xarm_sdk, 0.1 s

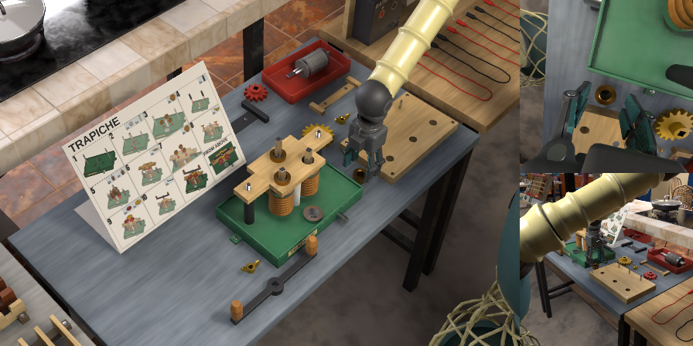R 576 -5 39, 1 1 -100, 99 -14 1, 60. Base. Camera 43 1128 1407, 40 -52 -75, -80 -61 0
arm.set_servo_cartesian([576.5, -4.5, 38.6, 179.5, -0.4, 82.2])
arm.set_gripper_position(455)
base.move(0.0, 0.0, 0.0)

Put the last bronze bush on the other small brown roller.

arm.set_servo_cartesian([576.6, -3.4, 25.8, 179.5, -0.4, 82.2])
